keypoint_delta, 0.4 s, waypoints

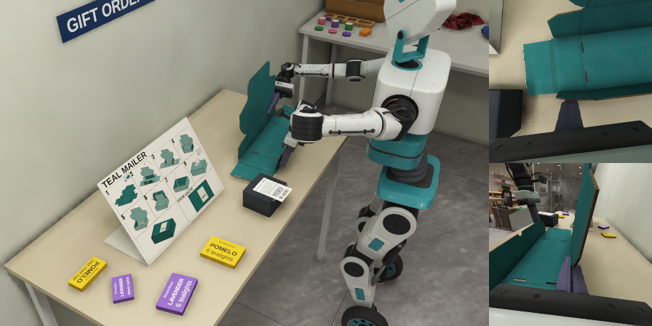R 102 1067 1719, -39 35 -85, -91 1 41, 2. L 152 1099 1409, -24 97 10, 40 0 92, 0. Base. Camera 1135, 0 62 79, 100 0 0

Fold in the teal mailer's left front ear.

R500501501498499501506499497 L464492554501500502500500502 B500500500
